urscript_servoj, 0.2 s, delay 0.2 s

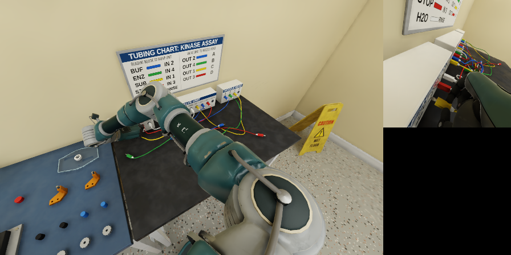R joints 88 17 -125 62 -111 99 -18, 636 -249 36, 22 -33 -92, -32 -91 26, 2, tips 19 34 106, 18 56 108, 7 45 62, -10 44 55, -22 42 50. Torso joints 720. Base. Head -49 46. Camera 108 -64 592, 45 -52 -72, -76 -65 0
servoj([1.5422, 0.2979, -2.1811, 1.0890, -1.9411, 1.7338, -0.3057])
rq_move(251)
set_thumb([0.019, 0.034, 0.106])
set_index([0.018, 0.056, 0.108])
set_middle([0.007, 0.045, 0.062])
set_ring([-0.010, 0.044, 0.055])
set_little([-0.022, 0.042, 0.050])
set_torso([0.720])
set_base([0.000, 0.000, 0.0000])
set_head([-0.8580, 0.8032])

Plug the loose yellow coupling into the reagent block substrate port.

servoj([1.5460, 0.2905, -2.1786, 1.0774, -1.9400, 1.7367, -0.3143])
rq_move(255)
set_thumb([0.019, 0.044, 0.101])
set_index([0.021, 0.046, 0.102])
set_ring([-0.011, 0.044, 0.055])
set_little([-0.021, 0.042, 0.051])
set_base([0.000, 0.000, 0.0001])
set_head([-0.8566, 0.8032])
